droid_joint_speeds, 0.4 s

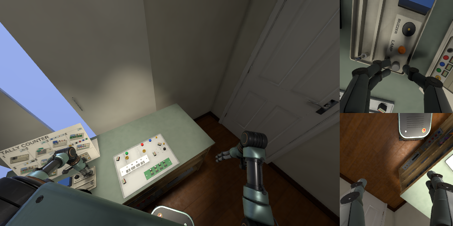R joints 9 5 106 5 -115 -88, 452 -259 1014, 0 0 -100, 0 100 0, 126, tips 0 -75 146, 12 74 147, -12 74 147. L joints -14 50 55 65 -59 -157, 252 629 824, -2 -5 -100, 56 82 -5, 25, tips 0 22 146, 12 -20 147, -12 -20 147. Torso joints 902. Base. Head 14 46. Camera 131 21 1664, 68 16 -72, 23 -97 0

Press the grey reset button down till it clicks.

[0.00, 0.00, 0.00, 0.00, 0.00, 0.00, 0.00, 0.000, 0.000, 0.000, 0.000, 0.000, 0.000, 0.000, 0.000, 0.000, -0.37, 0.12, 0.45, 0.01, 0.13, 0.37, 0.81, 0.000, 0.000, 0.000, 0.000, 0.000, 0.000, 0.000, 0.000, 0.000, 0.000, 0.000, 0.000, 0.000, 0.00, 0.00]
